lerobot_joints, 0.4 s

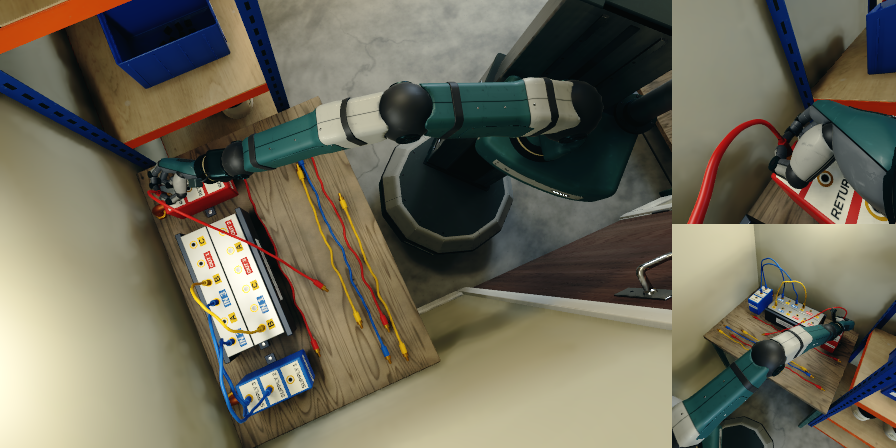R joints 59 69 53 -7 77, 539 -720 127, 85 -26 -46, -34 -94 -9, 1, tips 20 35 105, 19 57 107, 6 45 63. Torso joints 657. Base. Camera 522 -269 1032, -11 -6 -99, -42 91 -1
{"j1.pos": 58.8, "j2.pos": 68.9, "j3.pos": 53.2, "j4.pos": -7.0, "j5.pos": 76.8, "grip.pos": 1, "thumb_x.pos": 19.6, "thumb_y.pos": 35.0, "thumb_z.pos": 104.9, "index_x.pos": 18.7, "index_y.pos": 56.7, "index_z.pos": 107.2, "middle_x.pos": 6.2, "middle_y.pos": 45.1, "middle_z.pos": 62.6, "t1.pos": 657.0, "forward.pos": 0.0, "left.pos": 0.0, "turn_left.pos": 0.0}

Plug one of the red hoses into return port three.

{"j1.pos": 58.7, "j2.pos": 68.6, "j3.pos": 55.0, "j4.pos": -8.1, "j5.pos": 76.8, "grip.pos": 0, "thumb_x.pos": 22.3, "thumb_y.pos": 58.8, "thumb_z.pos": 90.1, "index_x.pos": 23.8, "index_y.pos": 33.8, "index_z.pos": 89.3, "middle_x.pos": 6.2, "middle_y.pos": 45.1, "middle_z.pos": 62.7, "t1.pos": 656.8, "forward.pos": 0.0, "left.pos": 0.0, "turn_left.pos": 0.0}
